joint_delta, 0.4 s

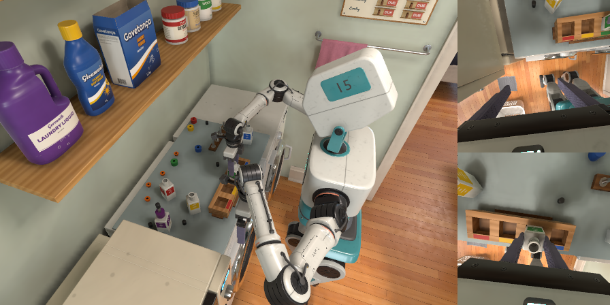R joints 101 21 -100 92 -79 84 -109, 462 -57 106, 0 0 -100, -2 -100 0, 50. L joints 140 69 -109 129 121 -101 60, 300 279 239, 0 0 -100, 0 -100 0, 128. Torso joints 363. Base. Camera 175 797 1121, 24 -66 -71, -95 -33 -1

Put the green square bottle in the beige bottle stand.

R496499496502493495500512
